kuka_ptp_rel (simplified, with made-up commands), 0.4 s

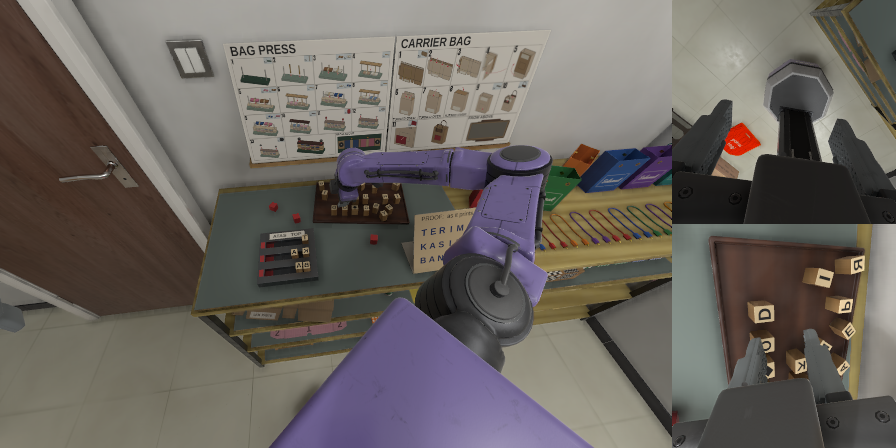R joints 99 86 62 106 -98 -67 -8, 501 -496 91, 37 -20 -91, 75 -52 42, 38. L joints 152 41 54 105 98 110 -166, 427 176 406, 0 0 -100, 0 -100 0, 94. Torso joints 776. Head -46 51. Camera 103 -55 686, 44 -45 -78, -72 -69 0

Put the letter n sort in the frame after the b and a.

R: PTP_REL {A1 -1.17, A2 -1.12, A3 -1.97, A4 -7.32, A5 -4.38, A6 9.66, A7 22.44}
